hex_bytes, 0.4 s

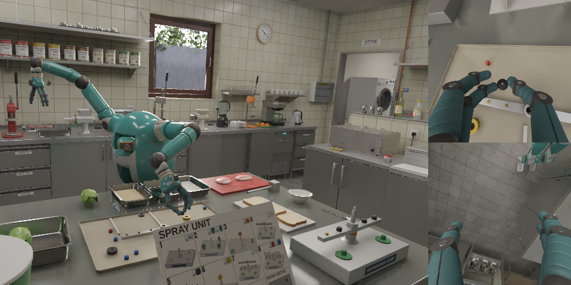R -1047 196 1949, 0 100 0, 85 0 -52, 126, tips 0 -75 146, 12 74 147, -12 74 147. L -100 533 1258, 52 74 -42, -78 21 -60, 21, tips 0 22 148, 12 -22 146, -12 -10 146. Base. Camera 640, 1 19 98, 100 -6 0

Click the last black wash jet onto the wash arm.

80080080080080080000080080080080080080080080080057FACE59F800800800F51800800800800800800800800800800800800
